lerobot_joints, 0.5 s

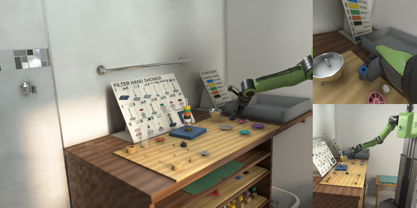R joints -6 42 78 -63 116, 403 -575 25, 37 -7 -93, -18 -98 0, 16, tips 15 24 125, 15 67 126, 6 43 74, -10 40 66. Torso joints 804. Base. Camera 513 915 427, 19 -96 -21, -98 -19 -6
{"j1.pos": -5.8, "j2.pos": 42.0, "j3.pos": 78.0, "j4.pos": -63.0, "j5.pos": 115.9, "grip.pos": 17, "thumb_x.pos": 14.9, "thumb_y.pos": 24.1, "thumb_z.pos": 124.6, "index_x.pos": 15.0, "index_y.pos": 66.9, "index_z.pos": 125.7, "middle_x.pos": 6.3, "middle_y.pos": 43.5, "middle_z.pos": 73.9, "ring_x.pos": -10.1, "ring_y.pos": 40.4, "ring_z.pos": 65.8, "t1.pos": 804.2, "forward.pos": 0.0, "left.pos": 0.0, "turn_left.pos": 0.0}

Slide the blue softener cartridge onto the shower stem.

{"j1.pos": -5.2, "j2.pos": 42.2, "j3.pos": 79.4, "j4.pos": -66.5, "j5.pos": 117.4, "grip.pos": 0, "thumb_x.pos": 16.0, "thumb_y.pos": 31.4, "thumb_z.pos": 123.4, "index_x.pos": 16.3, "index_y.pos": 60.2, "index_z.pos": 124.4, "middle_x.pos": 6.4, "middle_y.pos": 43.6, "middle_z.pos": 68.8, "ring_x.pos": -10.1, "ring_y.pos": 40.5, "ring_z.pos": 60.6, "t1.pos": 804.2, "forward.pos": 0.0, "left.pos": 0.0, "turn_left.pos": 0.0}
